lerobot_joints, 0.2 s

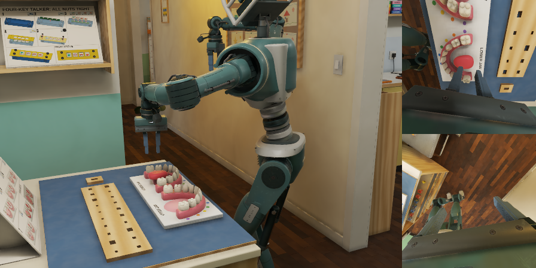R joints -5 116 23 119 -60 92 -144, 335 -345 1165, 0 0 -100, 0 -100 0, 110. L joints 66 77 -78 125 -100 83 -12, 347 319 941, 0 -1 -100, 87 50 0, 29. Torso joints 441. Base. Camera -327 1579 1371, 35 -90 -26, -93 -36 -2
{"right_j1.pos": -5.3, "right_j2.pos": 115.6, "right_j3.pos": 23.1, "right_j4.pos": 118.8, "right_j5.pos": -59.6, "right_j6.pos": 91.6, "right_j7.pos": -144.3, "right_grip.pos": 100, "left_j1.pos": 66.1, "left_j2.pos": 77.4, "left_j3.pos": -77.8, "left_j4.pos": 124.9, "left_j5.pos": -100.5, "left_j6.pos": 83.4, "left_j7.pos": -12.4, "left_grip.pos": 26, "t1.pos": 440.9, "forward.pos": 0.0, "left.pos": 0.0, "turn_left.pos": 0.0}

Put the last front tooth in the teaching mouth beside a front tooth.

{"done": true}
